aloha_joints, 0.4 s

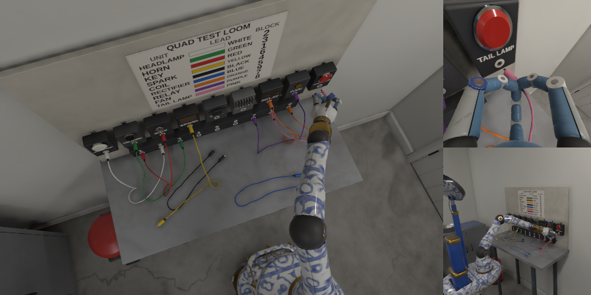R joints -12 40 -45 87 -8 0 154, 727 -296 184, 71 -57 -42, -70 -59 -39, 0, tips 0 -6 131, 8 3 134, -8 3 134. Torso joints 477. Base. Camera 325 255 1225, 30 -10 -95, -31 -95 0
[-0.211, 0.706, -0.784, 1.519, -0.140, -0.004, 2.685, 0.00, 0.000, -0.006, 0.131, 0.008, 0.003, 0.134, -0.008, 0.003, 0.134, 0.477, 0.000, 0.000, 0.000]

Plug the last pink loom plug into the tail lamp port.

[-0.239, 0.763, -0.832, 1.457, -0.100, 0.040, 2.718, 0.03, 0.000, 0.004, 0.123, -0.012, -0.007, 0.116, 0.012, -0.007, 0.116, 0.477, 0.000, 0.000, 0.000]
